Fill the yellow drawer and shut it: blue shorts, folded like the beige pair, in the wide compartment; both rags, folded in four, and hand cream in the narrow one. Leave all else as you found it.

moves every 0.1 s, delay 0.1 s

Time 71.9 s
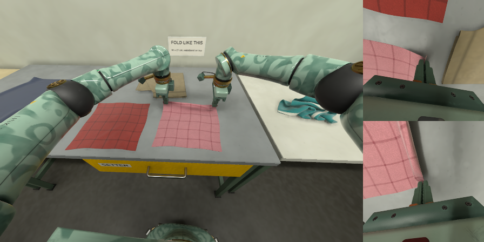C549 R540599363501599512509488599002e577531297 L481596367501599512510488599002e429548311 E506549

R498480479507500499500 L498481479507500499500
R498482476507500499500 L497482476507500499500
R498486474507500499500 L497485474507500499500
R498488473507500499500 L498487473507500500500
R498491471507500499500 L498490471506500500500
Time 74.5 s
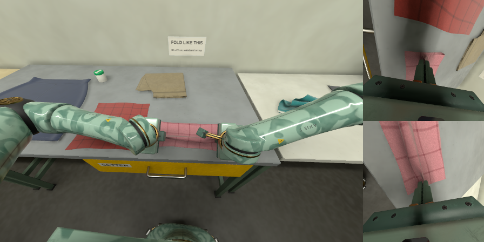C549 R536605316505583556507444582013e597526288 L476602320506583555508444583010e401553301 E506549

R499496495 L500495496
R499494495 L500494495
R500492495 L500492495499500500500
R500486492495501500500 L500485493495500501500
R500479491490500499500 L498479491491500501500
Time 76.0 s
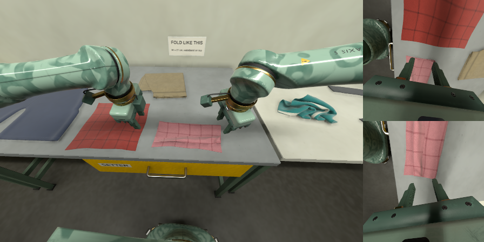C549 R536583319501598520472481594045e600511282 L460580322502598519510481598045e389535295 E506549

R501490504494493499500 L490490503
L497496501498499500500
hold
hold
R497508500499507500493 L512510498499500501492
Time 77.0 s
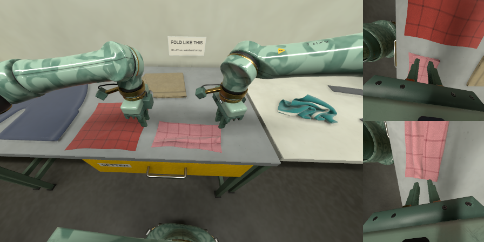C549 R534586321502600505483495598022e595514286 L467585323500600505509495599022e397536300 E506549

R494519502497516502500 L529522496497500500500
R494521502498515501500 L526523496498501500500
R496528500499509500500 L515527497499500500500e514522505
R498532500500503500500 L504529498
R499522500 L500519499
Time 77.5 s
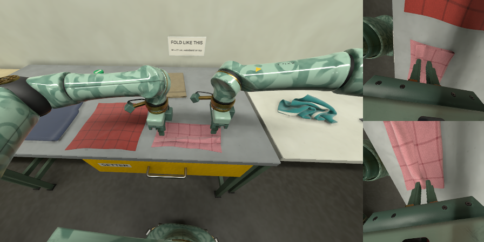C549 R531599322501600500509500600014e591523291 L480598321499600500510500600014e409544306 E506549

L500506500
L500500499
hold
hold
hold
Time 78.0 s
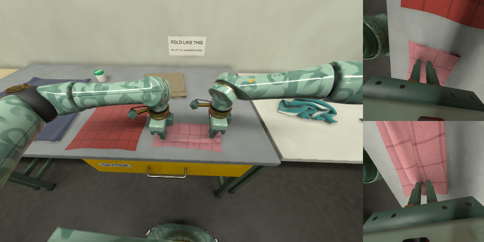C549 R530604322501600500509500600014e591526292 L480603321499600501509499600014e409548306 E506549

hold
R500500499 L500500499
hold
R501501499 L500501500
R501501500 L500501500
R500501500
L500501499
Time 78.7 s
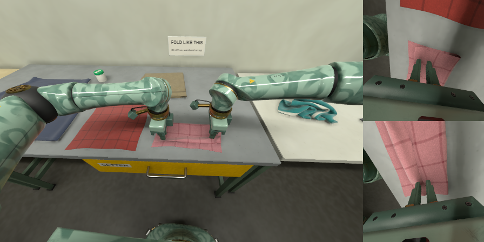C549 R531605322501600500509500600014e591526292 L480604321500600501510500600014e409548306 E506549

R500500499
R500501499 L500501499
hold
R500501500 L500501500
hold
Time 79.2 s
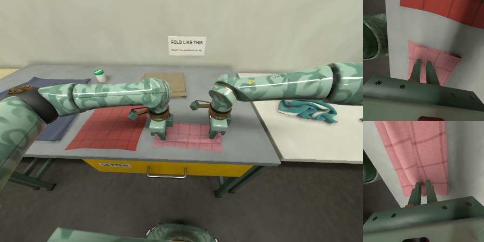C549 R531605322501600500509500600014e591527292 L480604321500600501510500600014e409549306 E506549

L500501500
R500501499
L500501499
L500501499
R500500500 L500501499
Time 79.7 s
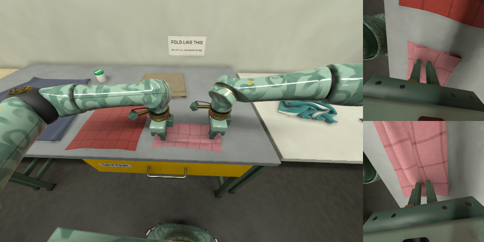C549 R531606322501600500509500600014e591527292 L480605321500600501510499600014e410549306 E506549

R500501500
L500501500
R500501499
L499501499
hold
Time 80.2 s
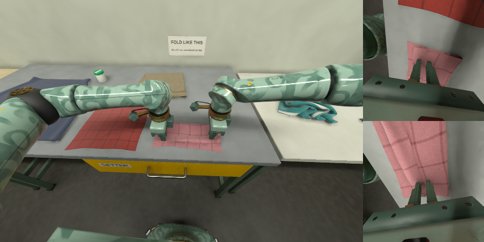C549 R531607322501600500509500600014e591527292 L480606321500600501510499600014e410549305 E506549

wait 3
R500500500
R500501500 L500500500
L500501500
R500501499 L500502499
R499501499
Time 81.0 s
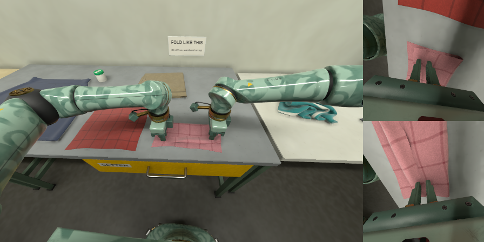C549 R531607322501600500509500600014e591528292 L480606321500600501510500600014e409550305 E506549

R500501500
R500501500
R500501500
R500501500
R500502499
hold
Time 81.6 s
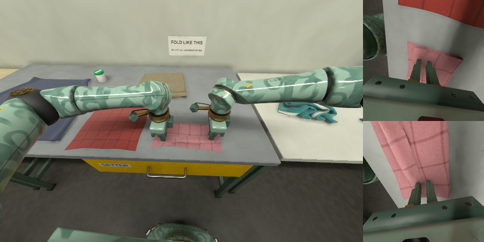C549 R531608322501600500509500600014e591528292 L480606321500600501510499600014e409550305 E506549

R500501500
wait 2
R500501499500500500507 L500501500500500500504
R500501498 L500501499
R500501497500500500508 L500501497500500500505
R500501495 L500501496
R499501495500500500507 L500501496500500500505
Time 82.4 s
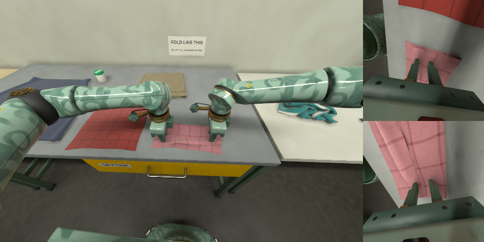C549 R531608322501600500509500600028e591528292 L480606321500600501510499600022e409550305 E506549

R499501495 L500501497
R500500495500500500507 L499501497500501500504
R500501495 L499501496
R500501495500500500507 L500501496500500500505
R500501495 L500501497
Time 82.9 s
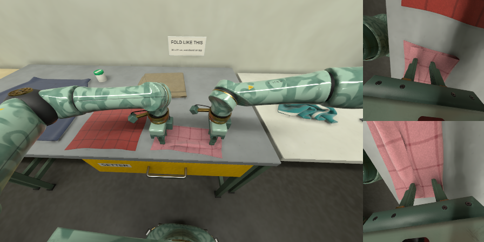C549 R530608320501600500509500600041e592528292 L480606319500600501510499599031e409550305 E506549

R500501496 L500501497
R500500497
hold
hold
R500501499500500500490 L500501499500500500493
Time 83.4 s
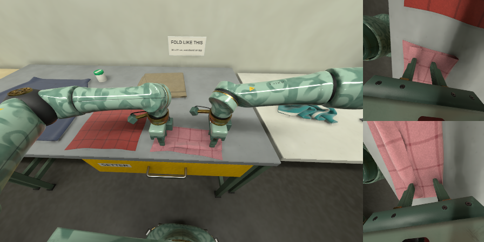C549 R530608318500600500509500600048e592528291 L480606318500600501510499600036e409550305 E506549

R500501500
R500500501500500500490 L500501500500500500493
R500501502500500500490 L500501501
R500501502500500500490 L500500502500500500492
R500501502
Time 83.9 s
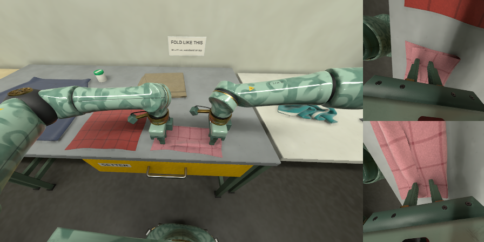C548 R530608318500600500509500600028e592528292 L480606318500600500510500600022e409550305 E506549

R500501502501500500490 L500501501500500500495
R500500502 L500501501
R500501503500500500494 L500501501501500500495
R500501503500500500494
L500501501500500500500
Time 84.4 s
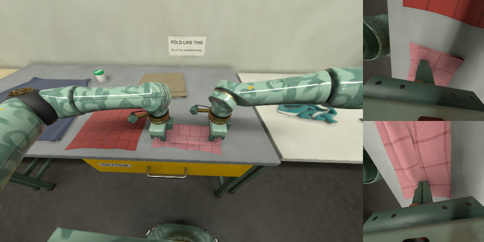C548 R530608320500600500509500600000e592528292 L480606319500600500510500600000e409550305 E506549

hold
hold
hold
R501493501500500500506 L500494501500500500506
R501485502500500500532 L501486503500500500532
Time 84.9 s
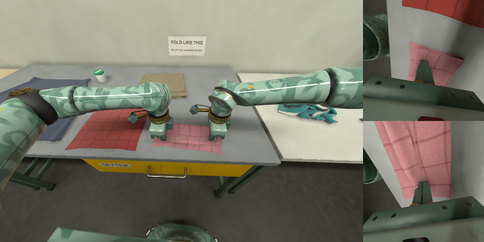C548 R530608320500600500509500600001e592528292 L480606319500600500510500600000e409550305 E506549

R504482509 L502481515
R508483518500501500500 L503482528
R511493523 L504493534
R510504522 L504504533
R506511513 L502512520
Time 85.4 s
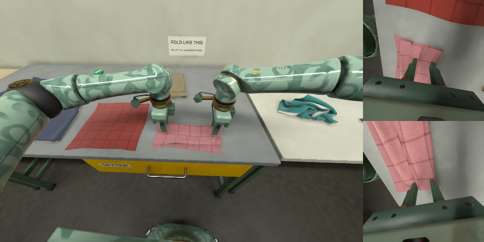C549 R534602328500600500510500600032e592525291 L482600331499600500510500600032e413545307 E506549

R502514504 L501514506
R500512499501500500500 L500513499
R500509499 L500510499
hold
R500502500
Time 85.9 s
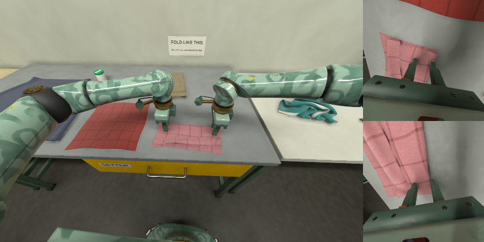C549 R535608330500600500510500600032e591529292 L482606335500600500510500600032e415550307 E506549

L499500499
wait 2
R500499499
L500500500
R500500500 L500501500
R500502500
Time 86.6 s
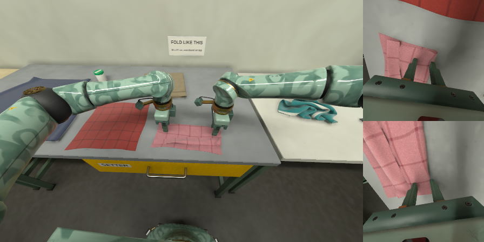C549 R535608330500600500510500600032e591529292 L482606335500600500510500600032e415550307 E506549

L500502499
R500502499
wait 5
R500502500500500500490 L500502500500500500490
R500501500500500500490 L500502500500500500490
R500501500500500500490 L500501499500500500490
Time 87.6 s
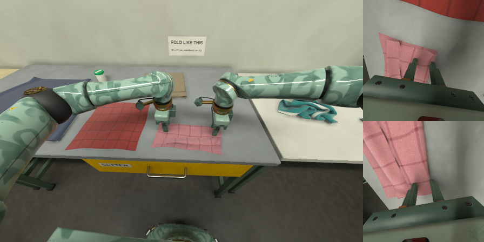C548 R535608330500600500510500600025e591529292 L482606335500600501510499599031e415550308 E506549

R500502500500500500490 L500502499499500500490
R500502500501500500492 L500502500499500499490
R500501500500500500493 L500502500500500500493
R500502499500500500495 L500502499500499500494
hold
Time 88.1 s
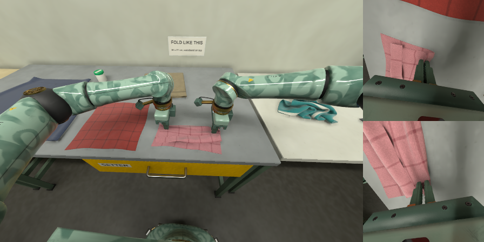C548 R535608330500600500510500600006e591529292 L482606335500600500510500599003e415550307 E506549

R501501499 L499501499500500500500
hold
L499502500
R501502499
hold
hold
hold
hold
hold
hold
hold
hold
hold
hold
hold
R501501499
hold
R501502499
L499501499
hold
L499502500
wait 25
R501502499499500500510 L499502500500500500509
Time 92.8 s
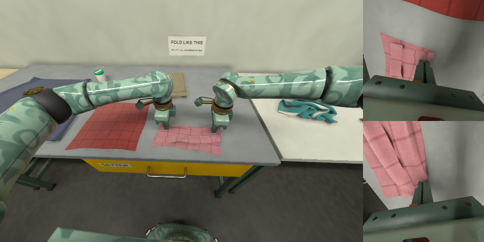C548 R535608330500600501510499600002e591529292 L483606335500600500510500600003e415550307 E506549

hold
hold
hold
R500502500500500500508 L500502499500500501508
hold
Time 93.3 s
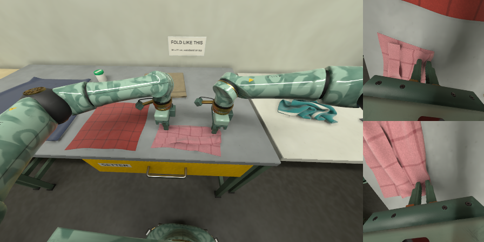C549 R535608330500600500510500600019e591529292 L482606335500600500510499600019e415551307 E506549

hold
hold
R500502499500500500508 L500501499500500500508
hold
L500502499
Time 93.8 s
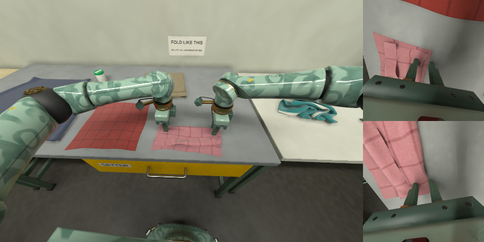C549 R535608330500600500510500600027e591529292 L482606335500600501510499600027e415550307 E506549

hold
R500501499500500500505 L500502499499500499505
hold
R500502499 L500502499500500500500
hold
hold
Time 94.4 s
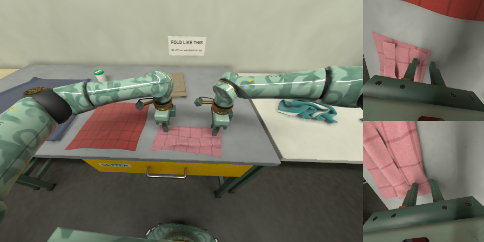C549 R535608330500600500510500600032e591529292 L482606335500600500510500599032e415550307 E506549

hold
R500502500500500500492 L500501500500500500492
hold
R501501500
hold
R500501500500500500492 L500501500500499500492
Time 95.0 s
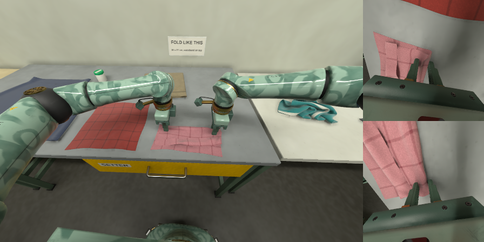C549 R535608330500600500510500600024e591529292 L483606335500600500510500599024e415550307 E506549

hold
R500502501 L499502501
hold
R501501500500500500493 L500501501500500500493
hold
R500502501501500500497 L500502500501500500497
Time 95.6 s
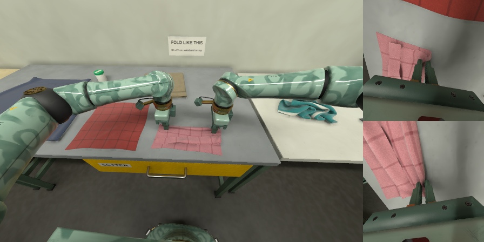C548 R535608330500600500510500600009e591529292 L483606335500600500509500600009e415550308 E506549

hold
R501501500 L499501500500500500500
hold
hold
L500502500
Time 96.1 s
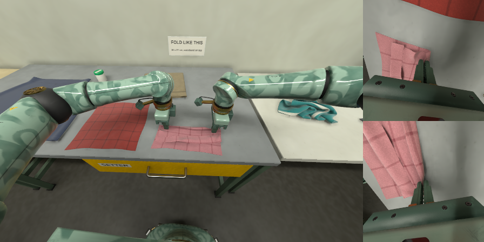C548 R535608331500600500509500600004e591529292 L483606335500600500510500600003e415550307 E506549

hold
L499501500
hold
R500502500
hold
R501501500 L500502500500500500495
hold
hold
L500501500
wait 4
L499502500
R500502500
L500501500
R501501500
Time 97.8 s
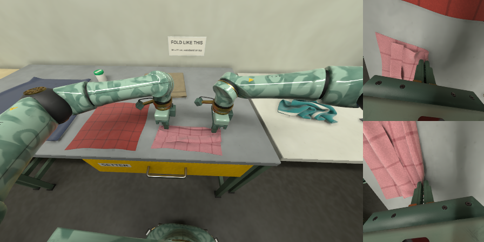C548 R535608331500600500510500600004e591529292 L483606335500600500510500600002e415550307 E506549

hold
hold
L499502500
hold
R500502500 L499501500
hold
hold
R501501500 L500502500
hold
hold
L499501500
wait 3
L500502500
hold
R500502500
L499501500
hold
R501501500
hold
L500502500
hold
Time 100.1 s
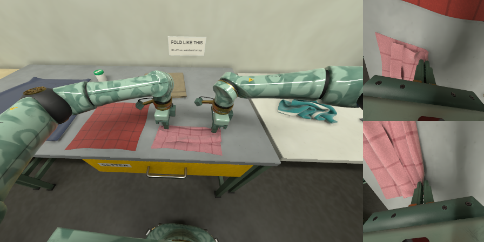C548 R535608331500600500510500600004e591529292 L483606335500600500510500600002e415550307 E506549

L499501500
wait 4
R500502500 L500502500
hold
hold
R501501500
L499501500
hold
hold
hold
R500500499499501500500 L500500500
R500492497 L499492498
R499482495 L499482495
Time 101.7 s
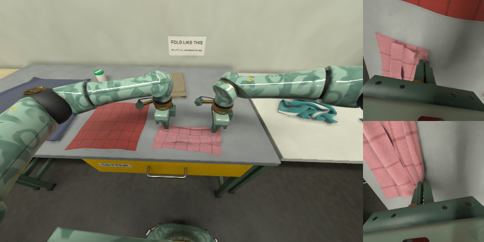C549 R535608330500600500510500599004e591529292 L483606335500600500510500600002e415550307 E506549

R499476494500500499495 L499476493
R498476493 L500475494
R499475495500500500500 L500475495
R500474496 L500474496
R500473496 L500472497
